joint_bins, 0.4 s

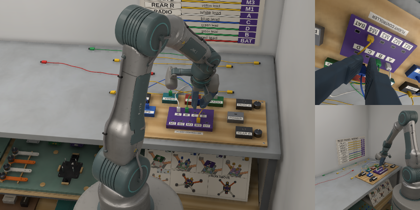R joints 52 12 124 20 37 -53, 347 -323 857, 25 1 -97, 24 97 7, 10. Torso joints 26. Base. Camera -881 94 1964, 74 -17 -65, -24 -97 -3

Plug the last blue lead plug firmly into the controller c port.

126 133 133 130 117 126 0 128 128 128 128
